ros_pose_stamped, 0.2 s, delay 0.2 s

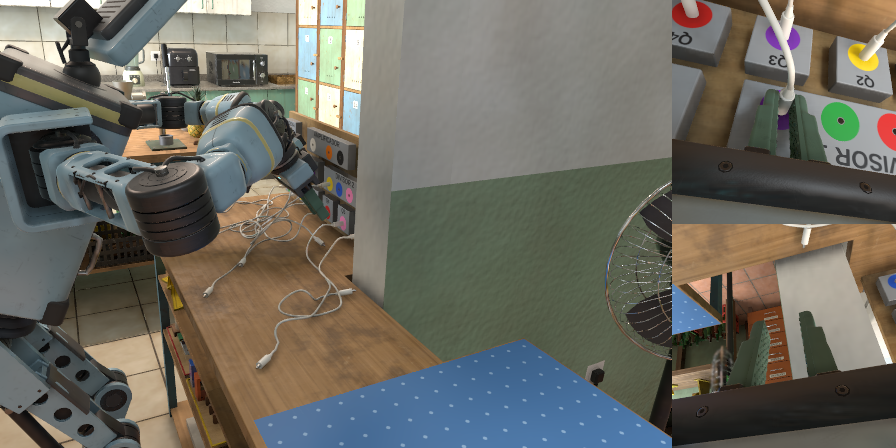R 483 -330 234, 57 0 -82, 0 100 0, 28. L 703 226 154, 56 0 -83, 0 100 0, 12. Base. Camera 65 -1217 568, 43 83 -35, 89 -45 3
right_pose: {position: {x: 0.4832, y: -0.3299, z: 0.2338}, orientation: {x: 0.003, y: 0.954, z: 0.001, w: 0.299}}
right_gripper: {position: 0.0282}
left_pose: {position: {x: 0.7029, y: 0.2262, z: 0.1538}, orientation: {x: -0.001, y: 0.956, z: 0.000, w: 0.294}}
left_gripper: {position: 0.0116}
base: {forward: 0.0000, left: 0.0000, turn_left: 0.000}

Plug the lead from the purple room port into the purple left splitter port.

right_pose: {position: {x: 0.4822, y: -0.3302, z: 0.2345}, orientation: {x: 0.003, y: 0.954, z: 0.001, w: 0.300}}
left_pose: {position: {x: 0.7009, y: 0.2251, z: 0.1547}, orientation: {x: -0.001, y: 0.955, z: -0.001, w: 0.295}}
left_gripper: {position: 0.0276}
base: {forward: -0.0004, left: 0.0000, turn_left: 0.000}
